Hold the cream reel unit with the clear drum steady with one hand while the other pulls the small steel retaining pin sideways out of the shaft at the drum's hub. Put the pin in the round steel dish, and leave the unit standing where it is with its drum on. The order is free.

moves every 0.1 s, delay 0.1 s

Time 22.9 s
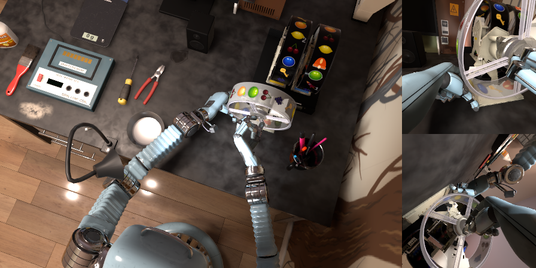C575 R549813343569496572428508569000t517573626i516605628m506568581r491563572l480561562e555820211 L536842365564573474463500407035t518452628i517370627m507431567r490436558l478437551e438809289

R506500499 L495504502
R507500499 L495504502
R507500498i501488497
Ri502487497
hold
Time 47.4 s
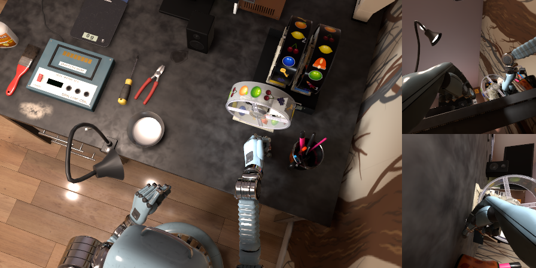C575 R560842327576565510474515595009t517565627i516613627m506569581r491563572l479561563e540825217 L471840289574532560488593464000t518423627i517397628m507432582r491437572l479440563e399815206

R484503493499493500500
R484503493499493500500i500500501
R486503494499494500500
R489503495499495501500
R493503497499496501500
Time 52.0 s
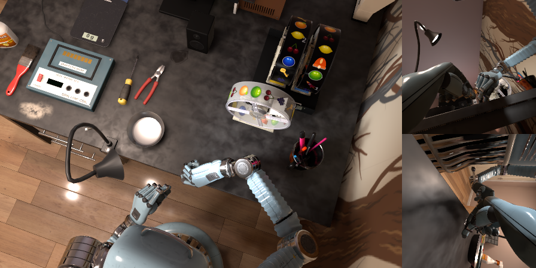C575 R492842310465564568419516443008t517565627i516612627m506569581r491563572l479561563e573798240 L471840289574532560488593464000t518423627i517397628m507432582r491437572l479440563e399815206

hold
R500504499
Ri500504501
R499504496 Lm500499500
R497504493
R496504491
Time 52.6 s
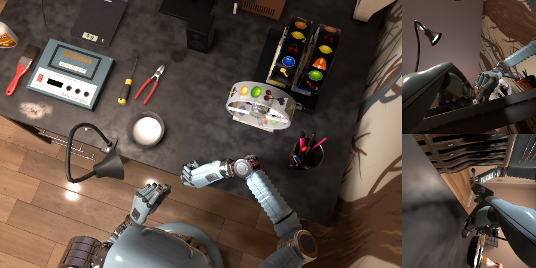C575 R492842309464564568420516442009t517565627i516612627m506569581r491563572l479561563e573798240 L471840289574532560488593464000t518423627i517397628m507432582r491437572l479440563e399815206

R497504491
R498504493
R498504494i501503501
hold
hold
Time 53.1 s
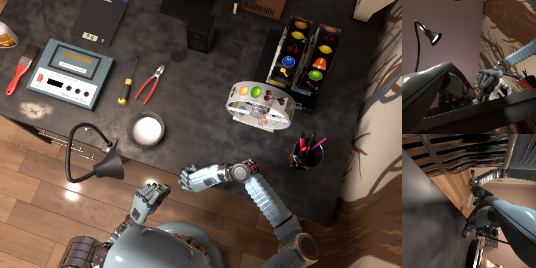C575 R490842306464564568420516442009t517565627i516613628m506569581r491563572l479561563e574798238 L471840289574532560488593464000t518423627i517397628m506432582r491437572l479440563e399815206

Lm499499500
hold
Li500502500
R500504498i501502501
R500504497
Li501502500
R500503498i501503500
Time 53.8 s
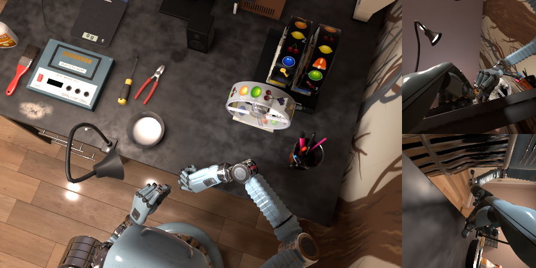C575 R490842305464564568420516442009t517565627i516612628m506569581r491563572l479561563e574798238 L471840289574532560488593464000t518423627i517397628m506431582r491437572l479440563e399815206

R500501498 Lm499499500
R500500498
Ri500502500
Ri500501500
Ri499500500
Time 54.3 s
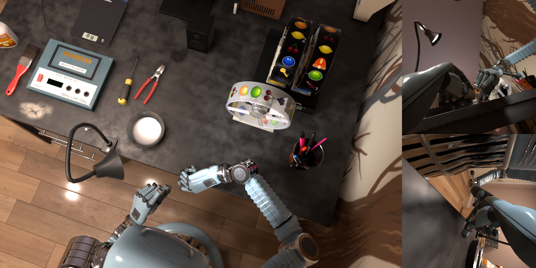C575 R490842305464564567420517442009t517565627i517614627m506569581r491563572l479561563e574798238 L471840289574532560488593464000t517423626i519398628m505431582r491437572l479440563e399815206

hold
R500500500
R500498501i500499501
R501496502 L501500500
R501494505500502500500i500498500 L502501501
R502493508500505500500 L504502503
R502493512500510500500 L507504505
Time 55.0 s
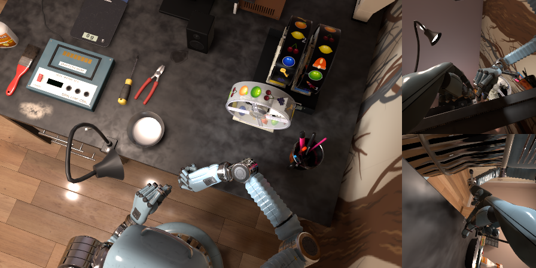C575 R491839307467565569418517445009t517565627i516612628m506569581r491563572l479561563e575797238 L472841290574532560488593464000t517423626i519398628m505431582r491437572l479440563e399816207

R501495515500514500500 L510506506
R500497517500517500500 L512506508
R500499519500518500500 L513507509i500501500
R499499519500518500500 L513507509
R498499517500518500500 L512506508
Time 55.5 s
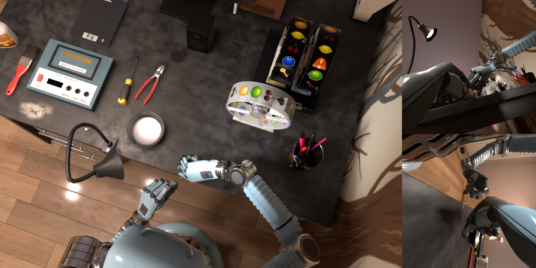C575 R492838316487565575406517469009t517565627i516612628m506569581r491563572l479561563e575798237 L478844293574532560488593465000t517423627i519398628m505431582r491437572l479440563e404819210

R497499515501516500500 L508503507
R497499512501512500500 L504501506
R498499507501507500500
R499500502
hold
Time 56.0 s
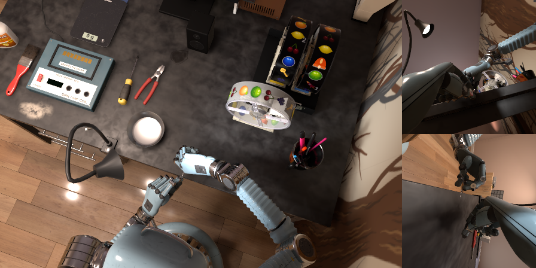C575 R492837323504565576402517491009t517565627i516612628m506569581r491563572l479561563e572800237 L481845297574532560488593464000t517423627i519398628m505431582r491437572l479440563e407821214

hold
L500500503
L500501506
L501501507
L502500507
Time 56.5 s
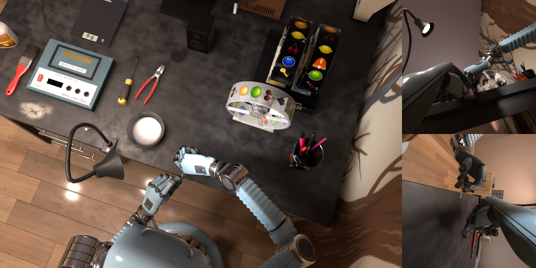C575 R491838323504564576402517491009t517565627i516612628m506569581r491563572l479561563e572801237 L481846298574532560488593464000t517423627i519398628m505431582r491437572l479440563e407822215

L502499506
L501499504
hold
hold
L500499500m501500500
L500498500
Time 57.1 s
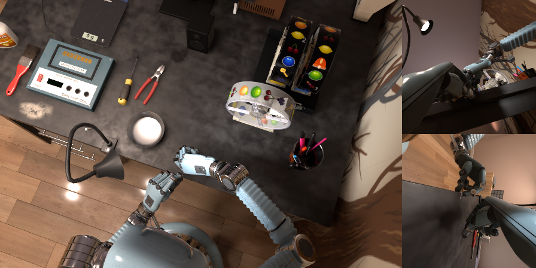C575 R491838323504564576402517491009t517565627i516612628m506569581r491563572l479561563e572801237 L482845300574532560488593464000t517424627i519398628m505431582r491437572l479440563e407822217

Lt499499499
L500499500501500500500m499500500
hold
Lm501500500
Lm501500500
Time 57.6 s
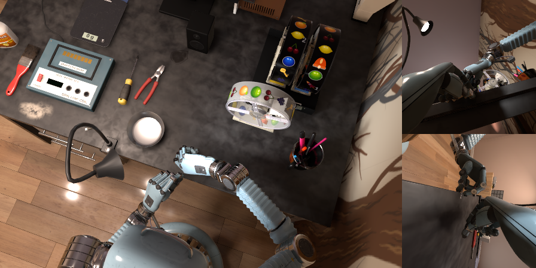C575 R491838323504564576402517491009t517565627i516612628m506569581r491563572l479561563e572801237 L482845300574532560488593465000t517423626i519398628m505431582r491437572l479440563e407822217

Lt499497500i499505499
hold
Lt499497500i499505500
Lt499501500i500505500
Lt499503500
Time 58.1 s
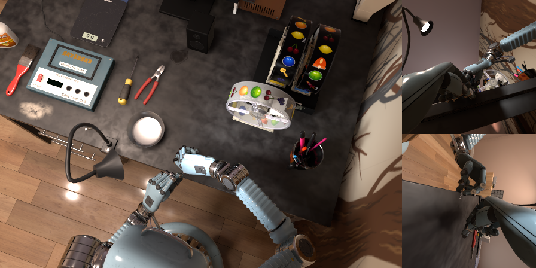C575 R491838323504564576402517491009t517565627i516612628m506569581r491563572l479561563e572801237 L482845300574532560488593465000t517422627i518401628m506430582r491437572l479440563e407822217

Lt499494498i501505500
Lt499501500m499500500
Lt499496500
L500500500t499502500
Lm501500500
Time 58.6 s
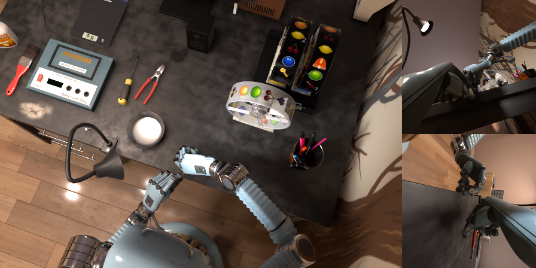C575 R491838323504564576402517491009t517565627i516612628m506569581r491563572l479561563e572801237 L482845300574532560488593465000t517423627i519405628m505431582r491437572l479440563e407822217

Lt499494498
L500500499t500491498i500505498m501500499r500500499
Lt500485495i502514495m501501496r500500496l501500497
L500500499t500482492i503522491l501500496
Lt500481491i503523490m501501496r500500496
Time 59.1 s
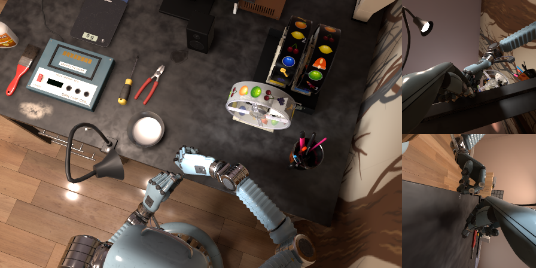C575 R491838323504564576402517491009t517565627i516612628m506569581r491563572l479561563e572801237 L482845300574532560488593465000t518419626i520406627m506430581r491437569l479440561e407822217

Li503523490r499500496l501500496
Li503524490m501501496r499500496
Lr499500496l501500497
Lr500500496l500500497
hold
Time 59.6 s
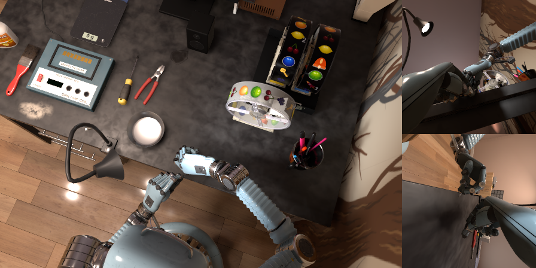C575 R491838323504564576402517491009t517565627i516612628m506569581r491563572l479561563e572801237 L482844300574531560488593465000t518417625i519406628m506431581r491438563l479439555e407822217

Lt500484493r500500496l500500497
L500501500
L500498500r499499498l501499497
L499495500499500501500
L499491501498500501500
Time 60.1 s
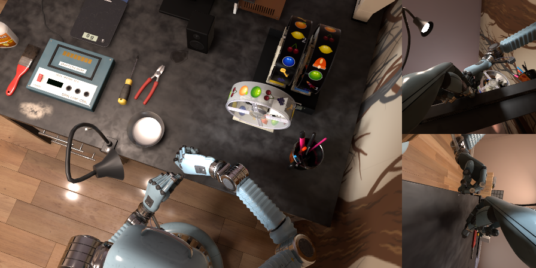C575 R491838323504564576402517491009t517565627i516612628m506569581r491563572l479561563e572801237 L482843300574532560488593465000t517419626i519409627m506430581r490437559l479438552e407822216

L499488502498500501500t500481491i503520491m501501496r499498499l500499499
L498486506496500501500
L496486510495500502500
L495488512495500502500
L495490512496500501500m501501496r500499499
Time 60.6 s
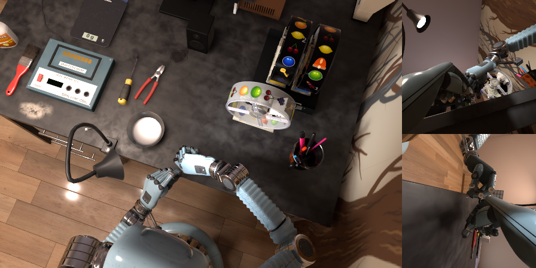C575 R491838323504564576402517491009t517565627i516612628m506569581r491563572l479561563e572801237 L481837303573538557485590459000t518418625i519408627m506432581r490436558l478437551e403820213

L497494507
hold
L501500501
R499500498500500500500i501501500
L500499502499499501500
R503498498500504500500 L495496505497497503500
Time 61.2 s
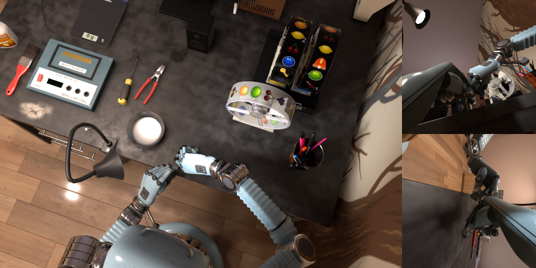C575 R492837323504565576402517491008t517565627i516611628m506569581r491563572l479561563e572800237 L479835306572540556485589456000t517418626i519409627m506432581r490435557l478437551e400819213

R508496497500508500500i500502499 L490491508495495505500
R513494497501511500500 L484486513492493508500
R515493497501512500500i499500500 L480483517490491511500
R516493496500513500500 L480483520490490512500
R516493496500513500500 L482484523490489512500
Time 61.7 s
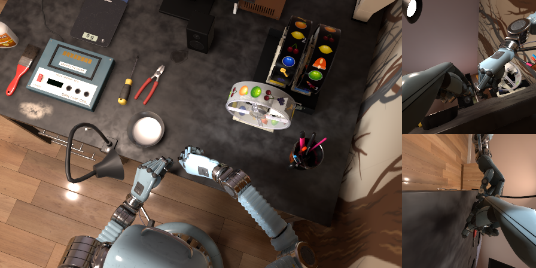C575 R498835322517565574402516508009t517565627i516613627m506569581r491563572l479561563e573804229 L471830313558558557478579442000t517418626i519408627m506432581r490435557l478437551e397815206

R516494497500513499500 L484486527490489511500
R516494497500513499500 L484488529490489511500
R515494496500513500500 L484490532491489512500
R515494495501513500500 L484492534491489512500
R515495495501513500500 L485496534490490512500e514515532
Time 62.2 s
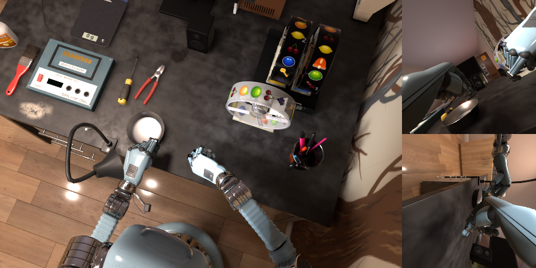C575 R507832319533565568406516530009t517565627i516613627m506569581r491563572l479561563e571807221 L462824327535577553476562426000t517418626i519408627m506432581r490435557l478437551e403818209

R513495495500512500500 L486501532490490511500e507513538
R510496496500509500500 L488508528492491509500e507510533
R508497497500507499500 L491515523495493507500e510507523
R505498498 L495519517498496504500
R501500499500501500500 L497520511
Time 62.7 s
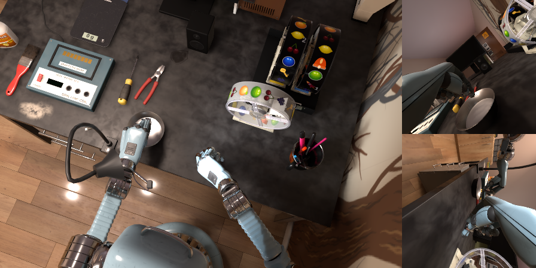C575 R515829317547565560414516549009t517565627i516613627m506569581r491563572l479561563e567812215 L454829343511590543479545413000t517418626i519408627m506432581r490435557l478437551e408825226

L498519507500500500500
L499517503e498499500
L500513501e496499500
L500509500e496499500
Le498499500
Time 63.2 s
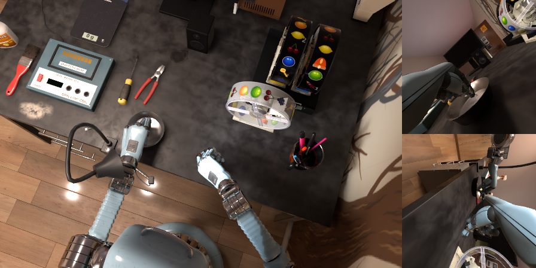C575 R515829317547565560414516549009t517565627i516613627m506569581r491563572l479561563e567812215 L453837346510590543480544413000t517418626i519408627m506432581r490435557l478437551e407824227

hold
hold
hold
L500502500
L500503500t500486494i502516494m501501497
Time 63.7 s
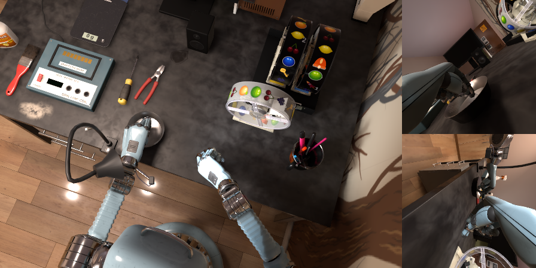C575 R515829317547565560414516549009t517565627i516613627m506569581r491563572l479561563e567812214 L453838346510590543480544413000t517418626i519408627m506432581r490435557l478437551e407824227

Lt500495498i501506498m500500499
Lt500501500i499499500m500499500
Lt500503500i499497500m501500500
L500502499t500504500i499496500m500500499
Lt498513503i498481500m500499500r500501506l501502504
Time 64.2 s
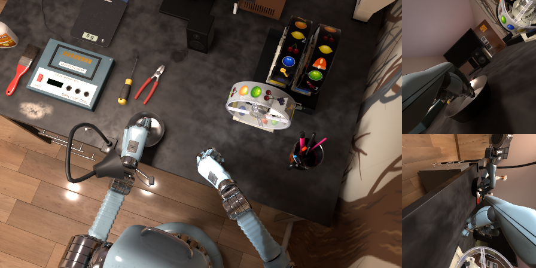C575 R515829316547565560414516549009t517565627i516613627m506569581r491563572l479561563e567812214 L453839346510590543480544413000t518419626i519405627m506432582r490435557l478437551e407824226

Lt498523501i497472499m501498500r500501505l501501504
Lt498515501i498480499m501499500r500501509l501500506
Lt499511499i499494500r500500505l501500503
Lt499506499r500500503l502502505
L500503500t500501499r500500503l501502504
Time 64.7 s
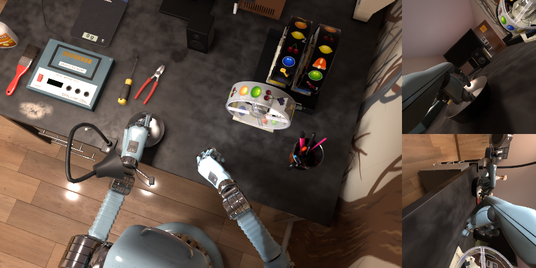C575 R515829316547565560414516549009t517565627i516613627m506569581r491563572l479561563e567812214 L453838346510590543480544413012t517435626i516381627m507432582r491437566l479438557e407824226

Lt499504499l501501504
Lt500502499r500500503
Lt500501500r500500503l501499502
Lt500502500
hold
Lt500503500
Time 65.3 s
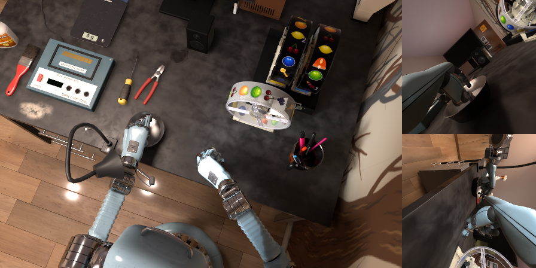C575 R515829317547565560414516549009t517565627i516613627m506569581r491563572l479561563e567812215 L453839346510590543480544413012t517435624i516382627m507432582r491437571l479439563e407824226

L499501500t500501501
Lt499505501
Lt500502500
Lt500501500
Lt500501501
Lt500501500
Lt499503500
Lt499501500
Lt499504501
Lt500501501
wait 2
Lt499502500
Lt500501500
Lt499504501
Lt500502500
Lt500500501
Lt500501501
Lt500501500
Lt499503500
Lt500501500
Lt499504501
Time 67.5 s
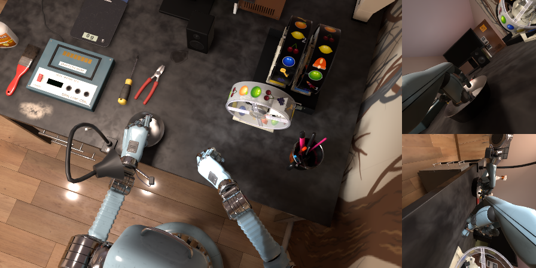C575 R515829316547565560414516549009t517565627i516613627m506569581r491563572l479561563e567812215 L453839346510590543480544413012t517436624i516382627m507432582r491437571l479439563e407824226

Lt500501500
hold
Lt500501501
Lt500501500
Lt499503500
Lt500501500
Lt499504501
Lt500501500
Lt500500501
Lt499504501
Lt500501500
Lt499500500
Lt500501501
L500501499t500501500
L499500499t500503500
L499500499t500501500
L499499498t499504501
L499498497t500501500
L499496496t500500501
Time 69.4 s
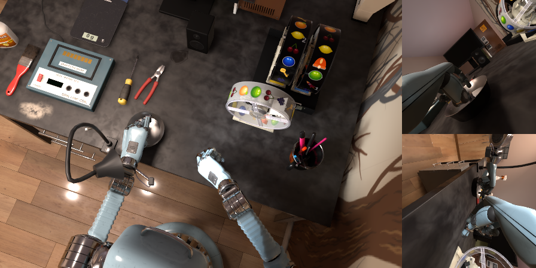C575 R515829317547565560414516549009t517565627i516613627m506569581r491563572l479561563e567812215 L453838345510590543480544413014t516438624i516382627m507432582r491437571l479439563e407824225

L500494495t500503502
L500491495t500502503
L500486495t500503502
L500480493t500498500
L500477489502501499500t500496498
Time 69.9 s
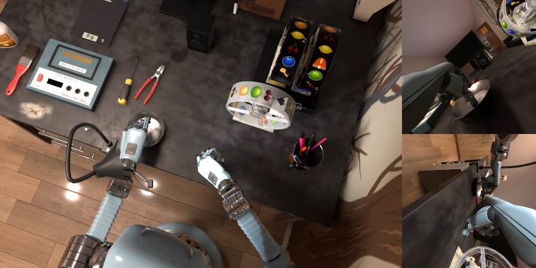C575 R515829317547565560414516549009t517565627i516613627m506569581r491563572l479561563e567812215 L452832342510590543480544413019t517442628i516382627m507431582r491437571l479439563e405823224

L502476482505503497500t500497499
L504479475507505495500
L507484472509507494500t499499500m500501500
L509489472511508493500
L509494477510507494500
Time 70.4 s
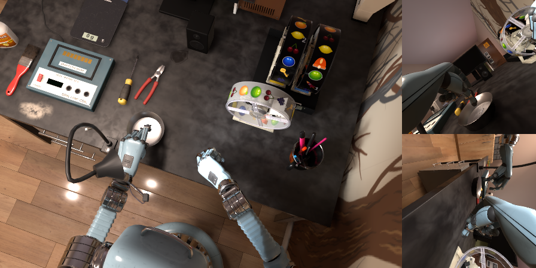C575 R515829317547565560414516549009t517565627i516613627m506569581r491563572l479561563e567812215 L456821329523581554476558422017t517440627i516382627m507431582r491437571l479439563e401818210

L507498483507505495500
L505500491504503497500
hold
L500500500
hold
